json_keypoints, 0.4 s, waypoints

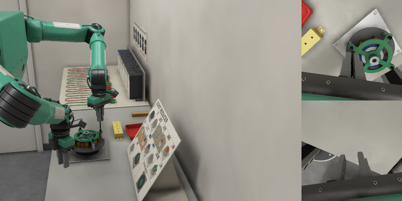R 348 -239 121, -1 1 -100, 70 -72 -1, 26. L 468 91 157, 0 0 -100, -67 -75 0, 5. Base. Camera 609 -1414 843, 6 93 -37, 100 -6 1
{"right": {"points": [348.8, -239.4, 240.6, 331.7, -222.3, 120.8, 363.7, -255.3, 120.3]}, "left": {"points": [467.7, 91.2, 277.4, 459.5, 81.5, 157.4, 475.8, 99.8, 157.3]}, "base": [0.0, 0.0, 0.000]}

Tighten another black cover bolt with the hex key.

{"right": {"points": [348.7, -239.3, 240.6, 331.6, -222.1, 120.8, 363.5, -255.1, 120.4]}, "left": {"points": [468.6, 93.6, 276.9, 471.0, 83.6, 157.0, 466.2, 103.3, 156.9]}}
